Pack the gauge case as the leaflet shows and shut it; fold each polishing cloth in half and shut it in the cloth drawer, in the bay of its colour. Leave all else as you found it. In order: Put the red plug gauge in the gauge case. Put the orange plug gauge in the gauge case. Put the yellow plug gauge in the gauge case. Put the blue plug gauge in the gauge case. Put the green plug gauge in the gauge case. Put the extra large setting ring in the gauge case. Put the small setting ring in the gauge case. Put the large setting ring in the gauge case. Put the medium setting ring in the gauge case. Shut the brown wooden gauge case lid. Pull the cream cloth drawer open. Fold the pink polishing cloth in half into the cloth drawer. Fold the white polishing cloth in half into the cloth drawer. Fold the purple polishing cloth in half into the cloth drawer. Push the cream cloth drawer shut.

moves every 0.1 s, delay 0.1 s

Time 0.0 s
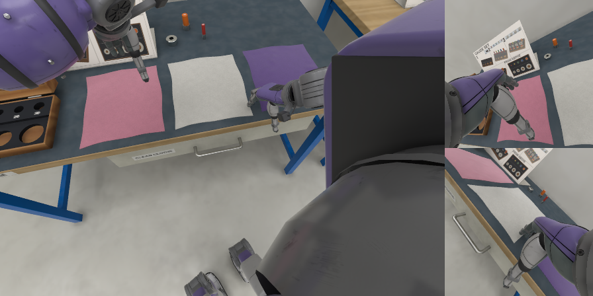C563 R532626339500600500442500582096t515488623i521606624m504606625r487607622e605533302 L449583346500600500557500418096t515512623i521394624m504394625r487393622e420535263 E465562

hold
E509495
E532484
E564467
E598450
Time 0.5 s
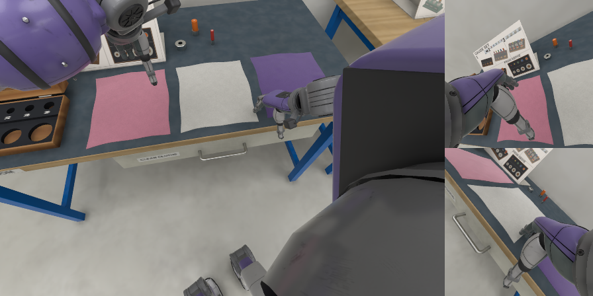C561 R539626337500600500448500586096t515488623i521606624m504606625r487607622e610534294 L457584349500600500552500414096t515512623i521394624m504394625r487393622e422536268 E469560

E624437
E639429
E641428
E630433
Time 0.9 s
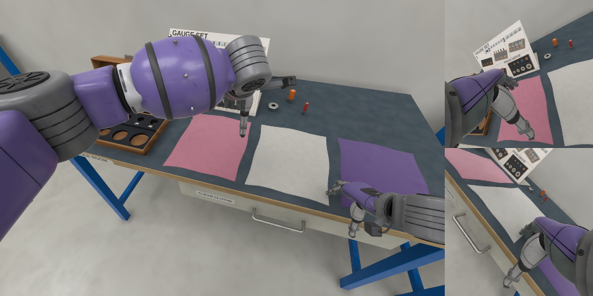C546 R588632300500600500498500600096t515488623i521606624m504606625r487607622e628540229 L522590352500600500502500400096t515512623i521394624m504394625r487393622e452542299 E499545

E605446
E569464
hold
hold
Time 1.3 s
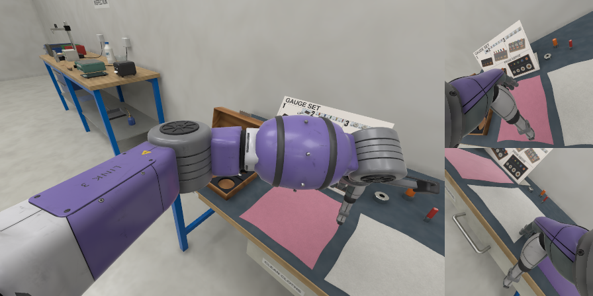C533 R611638255500600500540500592096t515488623i521606624m504606625r487607622e617546174 L574595330500600500460500408096t515512623i521394624m504394625r487393622e487548311 E524532

hold
hold
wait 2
L499500500
R500498500 L496497501
